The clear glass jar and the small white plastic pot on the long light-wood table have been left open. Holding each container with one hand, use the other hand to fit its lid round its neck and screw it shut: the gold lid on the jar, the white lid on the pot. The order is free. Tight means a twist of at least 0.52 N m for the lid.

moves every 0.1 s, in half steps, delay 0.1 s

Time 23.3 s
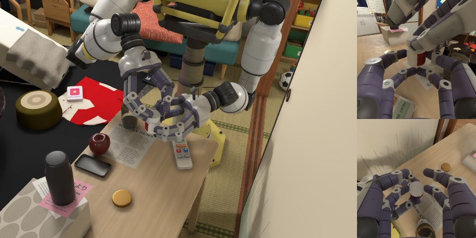C541 R497698490536565434412501453041t529467734i529533735m471536735r471464735e403719611 L498723495416518449448501585049t529537735i529462735m471490726r471511726e614774624

R500502500500520502500r500530490 Li499542484
Rm500470490 Lt501470489i499542484
Li499542484
R498502500502500500500r500531490 Li498542484
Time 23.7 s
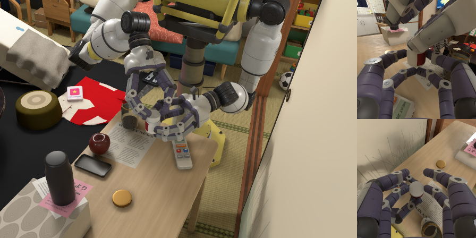C541 R496698490528565430407501463041t529467734i529533735m471536735r471464735e406719610 L498723495416518449448501585049t529536735i529462735m471490726r471511726e614774624

Rt500496500i500504500m500473490r500528490 Li498542484
Rt500487500i500513500m500483492r500518492 Li498542484
Rm500485492r500516492 Li498542484
Rm500486493r500514493 Li498542484
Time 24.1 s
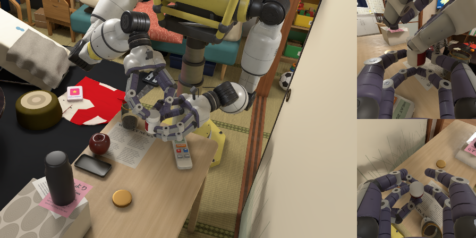C541 R496698490528566430407501463057t529458735i529541735m471536734r471464734e406719610 L498723495416518449448501585049t529537735i529462735m471490726r471511726e614774624

Rm500488494r500512494 Li498542484
Rm500490496r500510496 Li498542484
Rm500492497r500508497 Li498542485
Rm500493498r500507498 Li498542485
Rm500495498r500505499 Li498541485
Rm500497499r500504499 Li498541484
Rm500498500r500502500 Li498541484
Rm500500501r500501500 Li498542484
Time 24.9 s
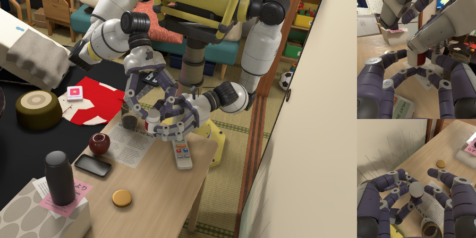C541 R496698490528566430407501463066t529454734i529546735m471537732r471463732e406719610 L498723495416518449448501585049t529537735i529462735m471490726r471511726e614774624

Rm500501501r500499501 Li498542485
Rm500503501r500498501 Li498542484
Rm500504501r500497501 Li498542484
Rm500506501r500496501 Li498542484
